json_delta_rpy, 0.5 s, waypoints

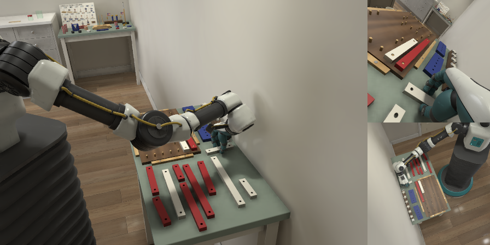R 485 -503 17, 8 8 -99, 71 69 11, 25, tips 15 27 124, 24 67 125, 7 67 125, -10 41 66, -21 39 60. Base. Camera -422 -792 663, 79 38 -49, 41 -91 -4

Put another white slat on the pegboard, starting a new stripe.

{"arm": {"position": {"x": 0.1, "y": 0.0, "z": -0.5}, "rotation": {"roll": -0.1, "pitch": 0.0, "yaw": 0.0}, "grip": 0.17, "thumb": {"thumb_x": 0.5, "thumb_y": 3.9, "thumb_z": 0.1}, "index": {"index_x": 0.0, "index_y": -4.7, "index_z": 0.5}, "middle": {"middle_x": 0.0, "middle_y": -3.4, "middle_z": 0.1}, "ring": {"ring_x": 0.0, "ring_y": 0.0, "ring_z": 0.1}, "little": {"little_x": 0.2, "little_y": 0.0, "little_z": 0.1}}, "base": {"forward": -0.1, "left": 0.2, "turn_left": 0.0}}
